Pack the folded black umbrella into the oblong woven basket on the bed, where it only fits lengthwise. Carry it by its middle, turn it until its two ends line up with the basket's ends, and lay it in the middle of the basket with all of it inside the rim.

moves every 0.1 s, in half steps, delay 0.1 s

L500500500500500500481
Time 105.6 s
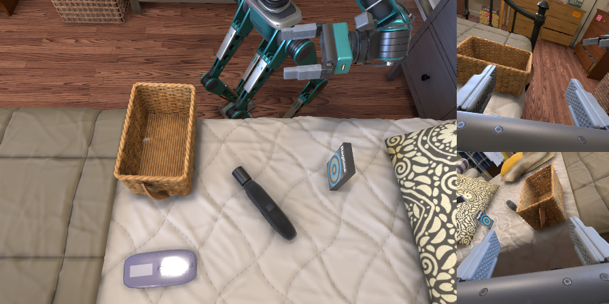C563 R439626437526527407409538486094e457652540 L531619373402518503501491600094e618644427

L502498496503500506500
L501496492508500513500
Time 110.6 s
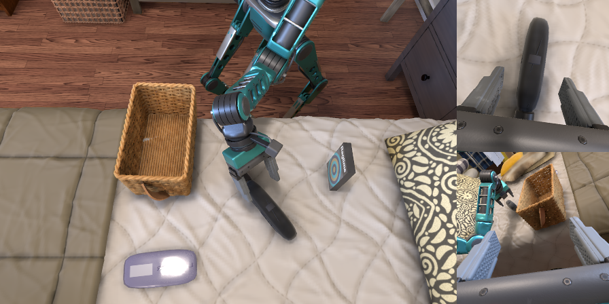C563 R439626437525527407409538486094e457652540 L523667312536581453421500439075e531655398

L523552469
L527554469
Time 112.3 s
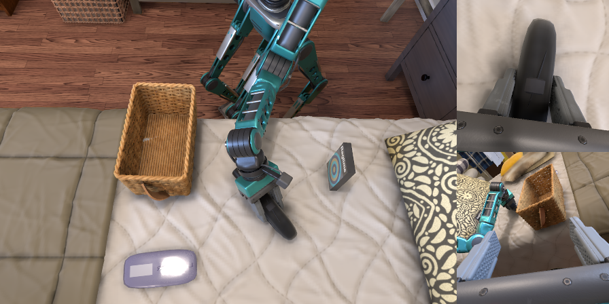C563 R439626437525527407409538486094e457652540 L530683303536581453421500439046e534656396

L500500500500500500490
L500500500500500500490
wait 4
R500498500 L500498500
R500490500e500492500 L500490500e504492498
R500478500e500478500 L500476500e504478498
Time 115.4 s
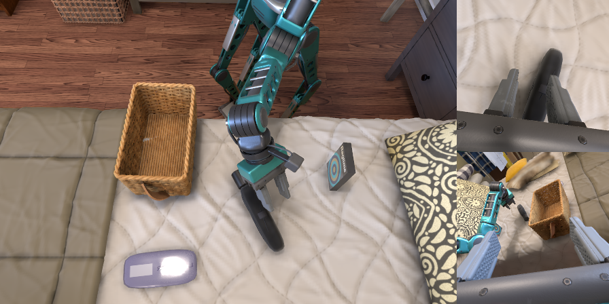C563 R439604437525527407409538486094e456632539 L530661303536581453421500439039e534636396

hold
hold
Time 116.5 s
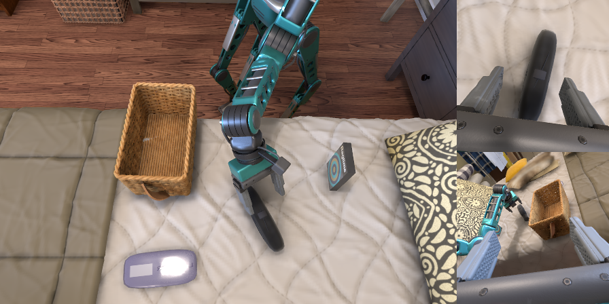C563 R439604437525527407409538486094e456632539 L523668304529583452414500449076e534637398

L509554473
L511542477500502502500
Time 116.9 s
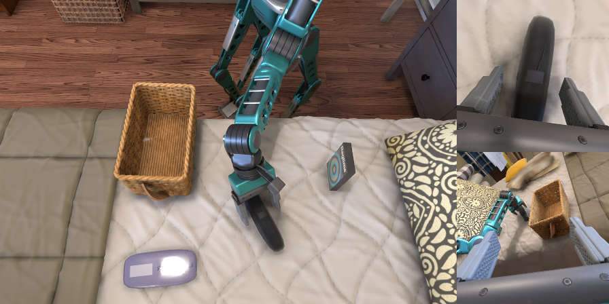C563 R439604437525527407409538486094e456632539 L523680300525584451411500455076e536636395

L505516491e511498489
hold
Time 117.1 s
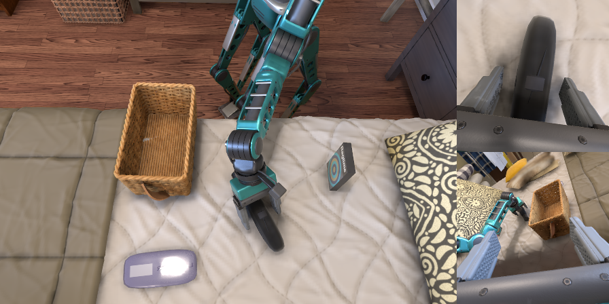C563 R439604437525527407409538486094e456632539 L524683298525584451411500455076e537636394

hold
hold
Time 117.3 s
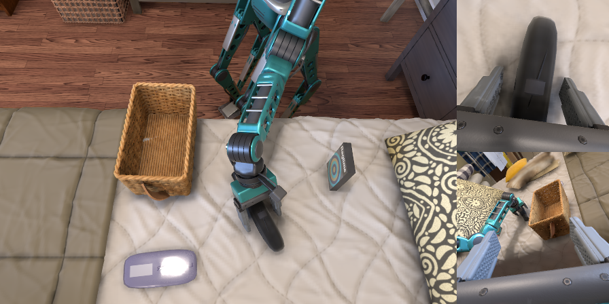C563 R439604437525527407409538486094e456632539 L525684298525584451411500455076e538636393

L500500500500500500460
L500500500500500500460
L500500500500500500460
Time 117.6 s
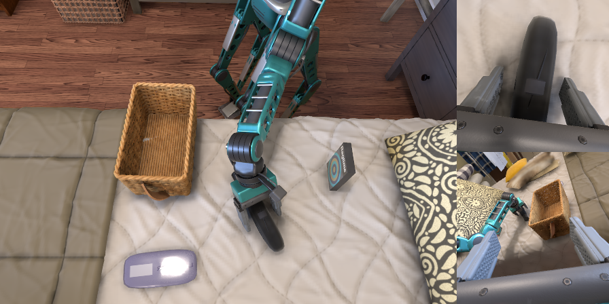C563 R439604437525527407409538486094e456632539 L525684298525584451411500455076e538636393

L500498500500500500460
L500500500500500500460
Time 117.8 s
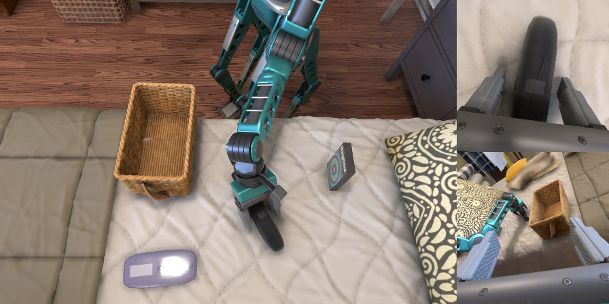C563 R439604437525527407409538486094e456632539 L525684298525584451411500455070e538636393

L500500500500500500460
L500500500500500500460
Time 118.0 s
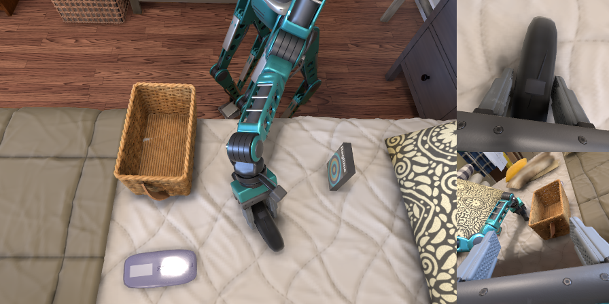C563 R439604437525527407409538486094e456632539 L525684298525584451411500455048e538636393

L500500500500500500490
L500494500500500500490
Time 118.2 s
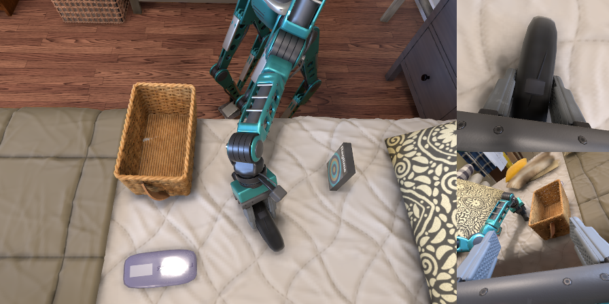C563 R439604437525527407409538486094e456632539 L525684298525584451411500455046e538636393

L500476500500500500490
L498450500500502500500
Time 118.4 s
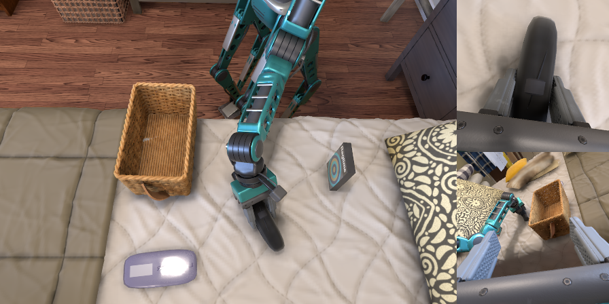C563 R439604437525527407409538486094e456632539 L525683298525584452411500455046e538636393

L496424500500504500500
L492408503500508500500
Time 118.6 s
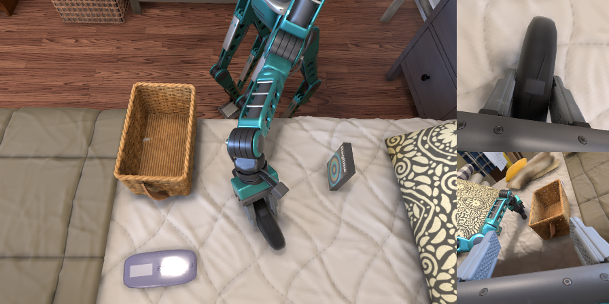C563 R439604437525527407409538486094e456632539 L524677298524584451410500456046e537636394

L485402508500510500500e472490503
L474404515500512500500e464486506
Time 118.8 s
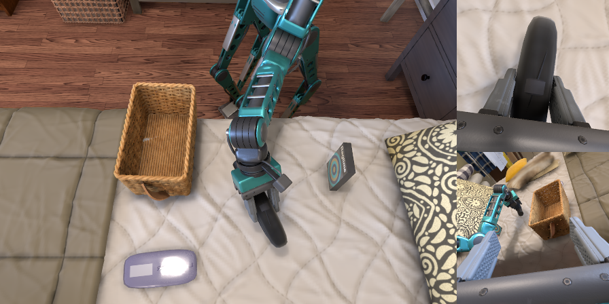C563 R439604437525527407409538486094e456632539 L524666298522584451409500459046e535635394

L462410520500514500500
L451418528500516500500
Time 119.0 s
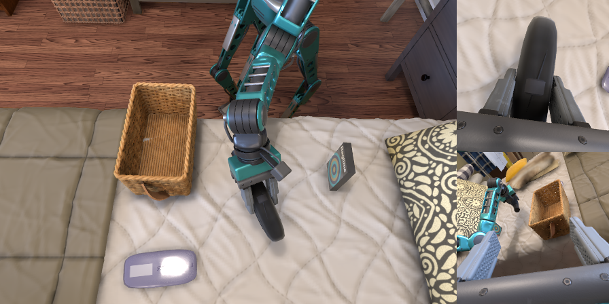C563 R439604437525527407409538486094e456632539 L520656300520584450407500463046e532634394

R500500500 L440430537500516500500
L430444542500516500500
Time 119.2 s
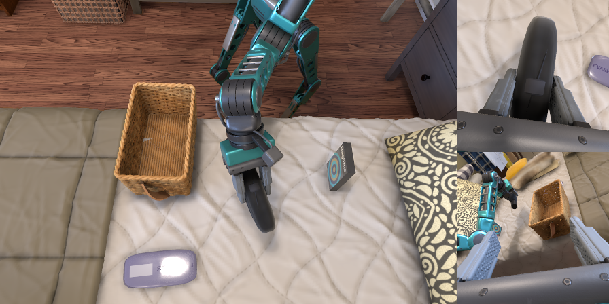C563 R439604437525527407409538486094e456632539 L515648304517584448405500469046e528632395

L423458547500516500500
L419472551500518500500e458490537
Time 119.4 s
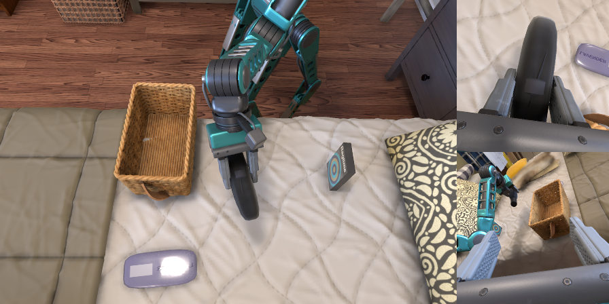C563 R439604437525527407409538486094e456632539 L509643307514584448404500474046e524631397

L416484554500518500500e457490545
L413492552500516500500e467490542
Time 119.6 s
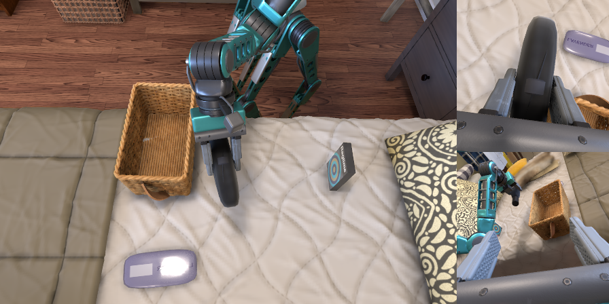C563 R439604437525527407409538486094e456632539 L498640314510584447402500482046e520630401

L414496554500516500500e476492535
L414498554500516500500e485496528
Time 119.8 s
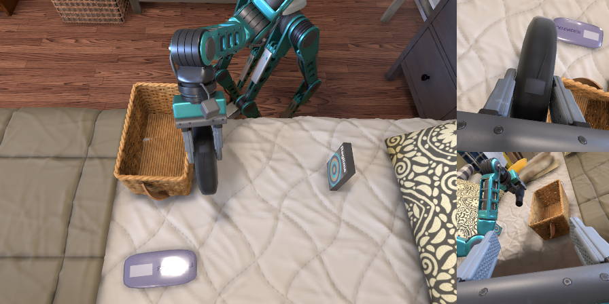C563 R439604437525527407409538486094e456632539 L488639320507584446401500488046e516629406

L416500554500514500500e485494526
L418502554500514500500e481490526
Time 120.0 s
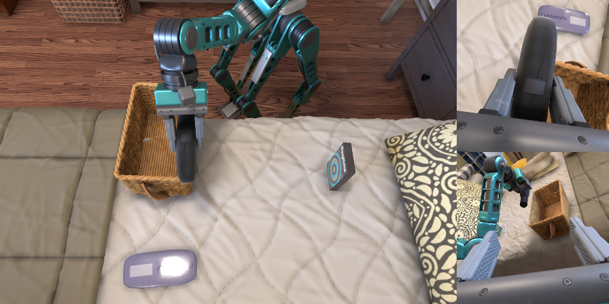C563 R439604437525527407409538486094e456632539 L481639325504584445400500492046e514628409

L421504551500512502500
L433508544500510502500
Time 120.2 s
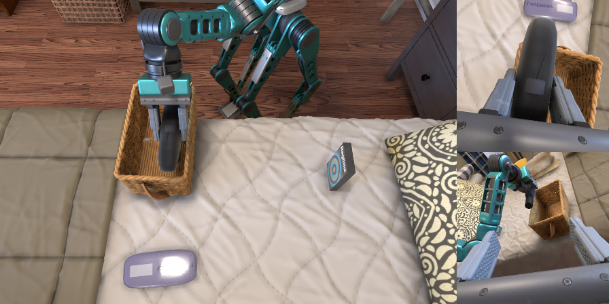C563 R439604437525527407409538486094e456632539 L470640332501584445400501499046e512627412

L451510532e496498502
L470510520e505504489
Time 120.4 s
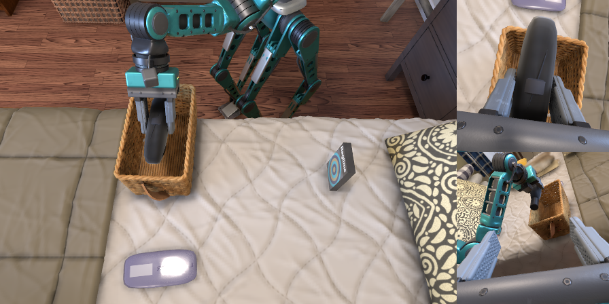C563 R439604437525527407409538486094e456632539 L463641337499584445400500502046e510626415

L489506507
L498500502502502500500
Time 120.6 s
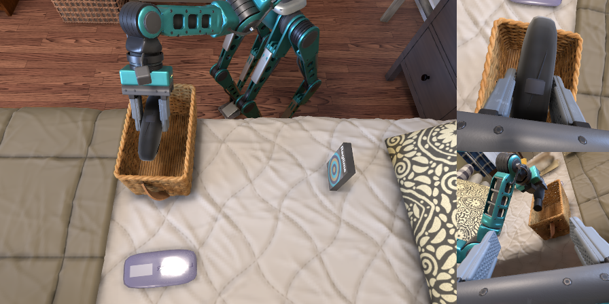C563 R439604437525527407409538486094e456632539 L460643338499584445400500502046e511627414

hold
L500496500500500500500
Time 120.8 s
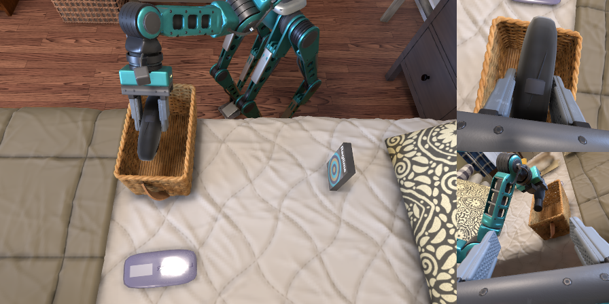C563 R439604437525527407409538486094e456632539 L460643338499584446400500503046e511627414

L500502500
L500518502
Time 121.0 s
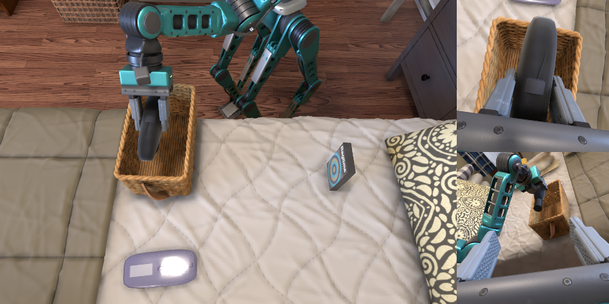C563 R439604437525527407409538486094e456632539 L460643338499584446400500503046e510627413

L502536502
L502552500
